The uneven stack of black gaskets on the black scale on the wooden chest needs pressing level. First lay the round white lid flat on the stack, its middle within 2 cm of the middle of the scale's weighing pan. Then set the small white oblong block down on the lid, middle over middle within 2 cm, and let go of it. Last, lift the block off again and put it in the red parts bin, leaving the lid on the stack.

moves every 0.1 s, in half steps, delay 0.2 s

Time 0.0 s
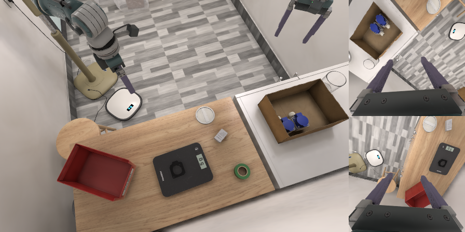C568 R456632334505600499549497413080e411571370 L595629371498600494408500539080e593559429

hold
E502490
E506465
E511432
E516400
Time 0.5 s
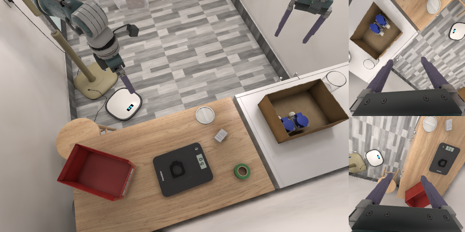C568 R456632334505600499549497413080e411571370 L595629371498600494408500539080e593559429

E519383
E519383
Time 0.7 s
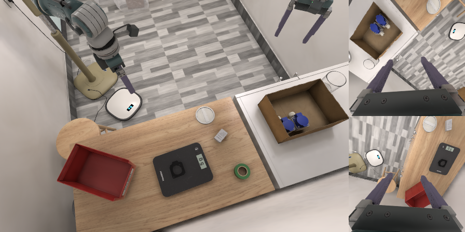C568 R456632334505600499549497413080e411571370 L595629371498600494408500539080e593559429

E516402
E510436
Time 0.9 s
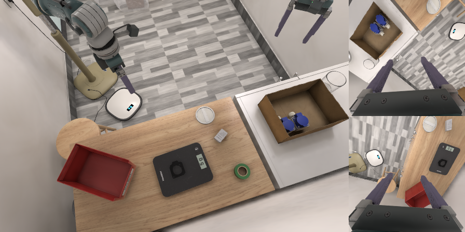C568 R456632334505600499549497413080e411571370 L595629371498600494408500539080e593559429

hold
hold
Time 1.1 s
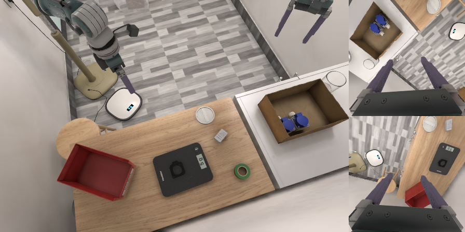C568 R456632334505600499549497413080e411571370 L595629371498600494408500539080e593559429

hold
hold
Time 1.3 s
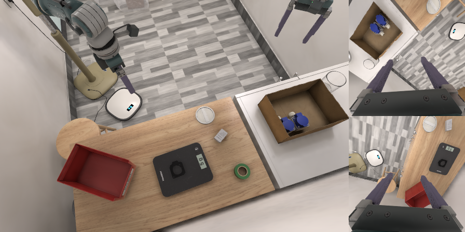C568 R456632334505600499549497413080e411571370 L595629371498600494408500539080e593559429

hold
hold
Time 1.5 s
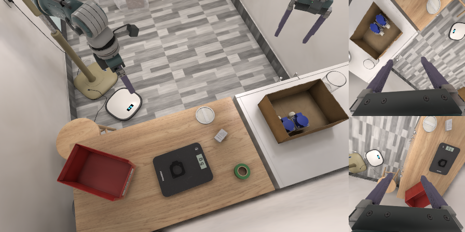C568 R456632334505600499549497413080e411571370 L595629371498600494408500539080e593559429

R508492500498484502460 L496496496498500500460
R516484502498466504460 L490490492496500502460
R526476502496448506460 L484484486492498502460
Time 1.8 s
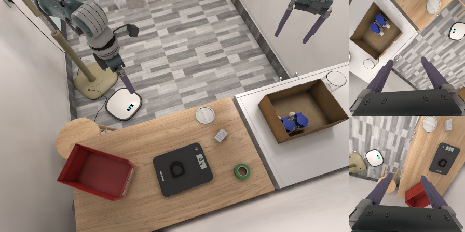C568 R456632334505600499549497413080e411571370 L595629371498600494408500539080e593559429

R532472504496436508460 L478480480490498504460
R536468504496430510460 L474476476490498504460
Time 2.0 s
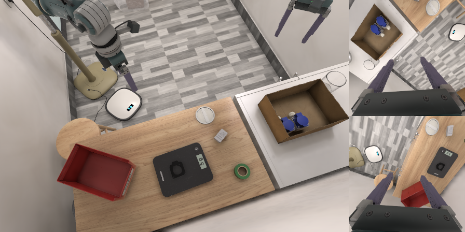C568 R458630334504600499561497421074e412571369 L594628370497600493408500539072e593559429

R536468504496428510460 L470474474488498504461
R536466504496426510500 L466470472486496504500
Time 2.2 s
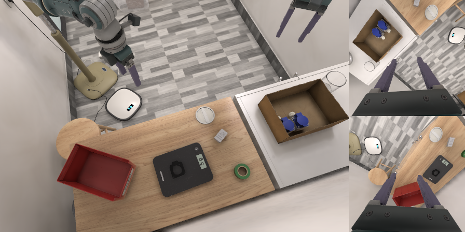C568 R462627334501600497577497437056e414571367 L591626368496599489407501538054e593558429

R536468504496426508500 L466470472486496506500
R538466502496428508500e526482460 L466468470486496506500
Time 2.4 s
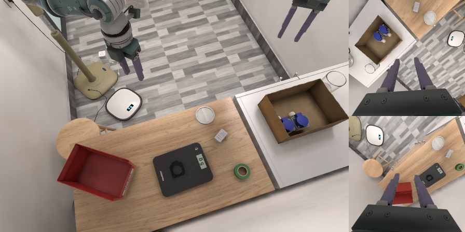C568 R465624335499600496590499457038e416571363 L588623365495599485407501537036e593558429

R538468504496428510500e524468450 L466470470486498506500
R538466502496428510500e524460448 L466470470486498504500
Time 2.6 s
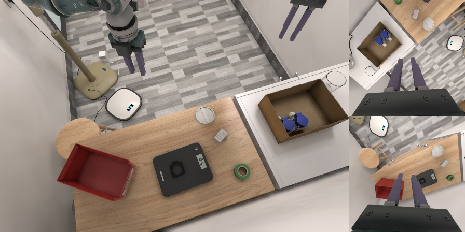C568 R469620335497600494598502481021e419570360 L585620363494598480407501536020e593558430

R536468504496428510500e526458450 L466470470486498504500
R538466502496428508500e526458454 L466468470484496506500
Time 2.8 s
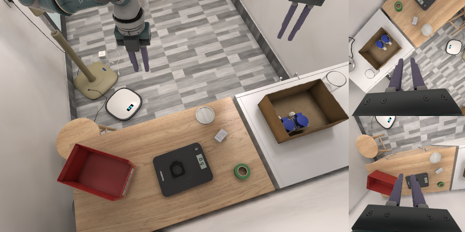C568 R473617335495600491600505506020e422567355 L582617360492597476406501535020e593558430

R538468504496428508500e530458458 L466468470484496506500
R540466502496428508500e532454460 L466468470486496506500
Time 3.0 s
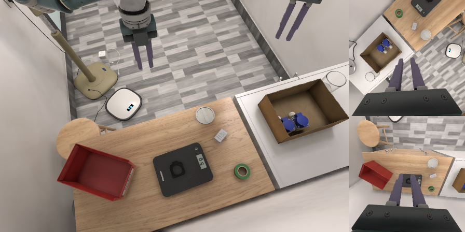C568 R476614336495599488595509530020e424563350 L579614357491595471406502534020e593559429

R538468502496428508500e534460468 L466468470486498504500
R538466502496428508500e534466474 L466468470486498504500
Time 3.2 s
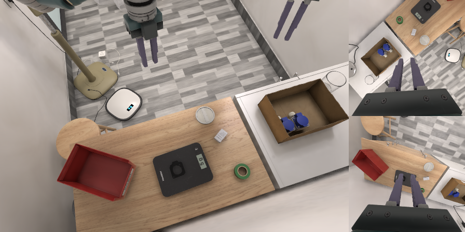C568 R480611336495599486585512552020e427559346 L575611354490593466405502532020e593559429

R538468506496428510500e536460474 L466468472486498504500
R538468504498428514500e540458474 L466468470486496506500
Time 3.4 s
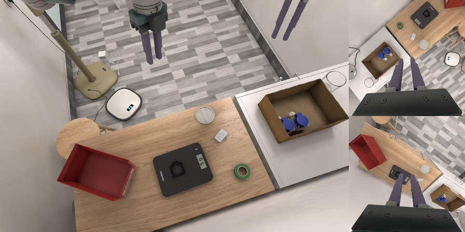C568 R483607336496599483569515570020e430555343 L572608351489592462405502532020e592561428

R534470502498428516500e542452476 L466470472486496506500
R532472502500430518500e544452480 L466468470484498506500
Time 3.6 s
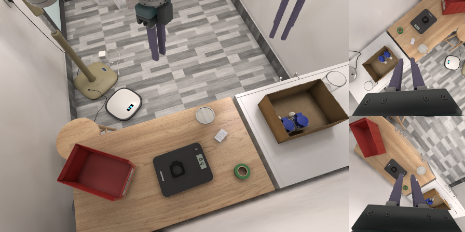C568 R487604337497598481550518585020e434552340 L568605348488590457405502531020e592562426

R528474502500430520500e544454484 L466468472486498504500
R530474504500430522500e550456488 L466468472486498504500
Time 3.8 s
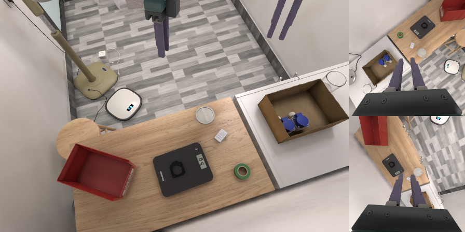C568 R491601337496598480526521594020e438547338 L565602345487587453404502529020e591563425

R530472504498430522500e546452490 L468468472486496504500
R530472502498430522500e544456494 L468468470484496506500
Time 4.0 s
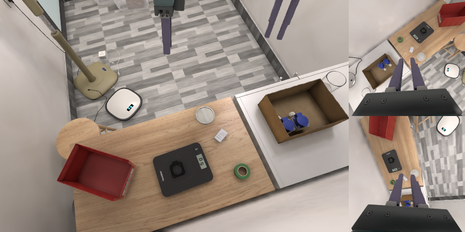C568 R493599337494597479502522598020e442542336 L562599343486585449404502528020e590564423

R530472502500430522500 L466468470484498506500
R530474502500430522500 L466468470486498506500
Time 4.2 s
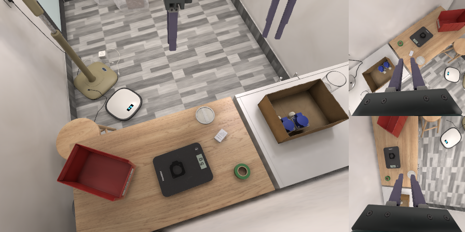C568 R496596337492597476478522595020e447538335 L559595340486582444404502527020e589566421

R530472502500430522500 L466468472486498504500
R530472502500428522500 L468468472486496504500
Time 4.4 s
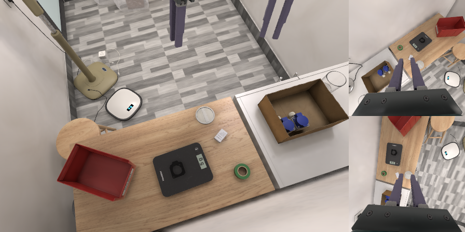C568 R498594337491596475460520590020e451534335 L556593338485579441404501526020e587567419

R532472502500428520500 L470470474486496504500
R532474502500430520500e530452508 L474474478488498504500
